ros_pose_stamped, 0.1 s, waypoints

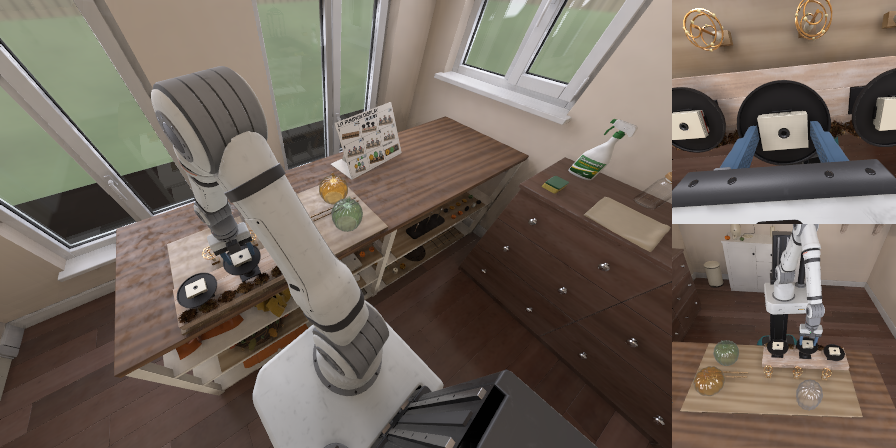R 506 78 150, 0 0 -100, -15 -99 0, 65. Base. Head -40 49. Camera -17 100 791, 50 -42 -76, -64 -77 0
pose: {position: {x: 0.5057, y: 0.0776, z: 0.1503}, orientation: {x: -0.997, y: 0.075, z: -0.001, w: 0.001}}
gripper: {position: 0.0655}
base: {forward: 0.0000, left: 0.0000, turn_left: 0.000}
head: {pan: -0.698, tilt: 0.856}

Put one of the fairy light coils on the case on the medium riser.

pose: {position: {x: 0.5069, y: 0.0742, z: 0.1691}, orientation: {x: -0.997, y: 0.075, z: -0.003, w: 0.002}}
base: {forward: 0.0003, left: 0.0000, turn_left: 0.000}
head: {pan: -0.683, tilt: 0.857}
